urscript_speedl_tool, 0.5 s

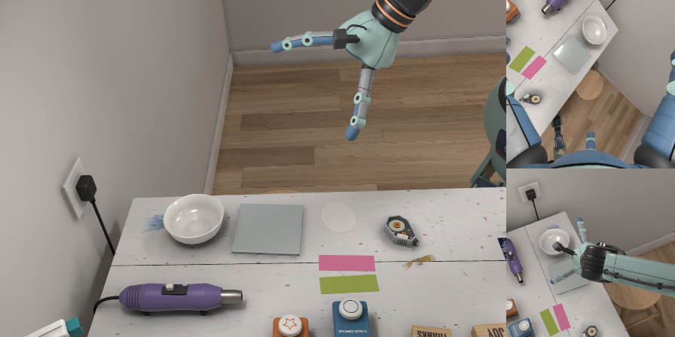R 77 461 719, -58 82 6, -14 -17 97, 142, tips 0 -109 127, 95 55 129, -95 55 129. Camera 1512, -6 65 76, 100 9 0

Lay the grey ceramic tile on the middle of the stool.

speedl(in_tool([-0.002, -0.015, 0.070, -0.01, -0.10, -0.22]), a=5)
rq_move(0)
set_thumb([0.000, 0.019, 0.015])
set_index([-0.022, -0.011, 0.016])
set_middle([0.022, -0.011, 0.016])
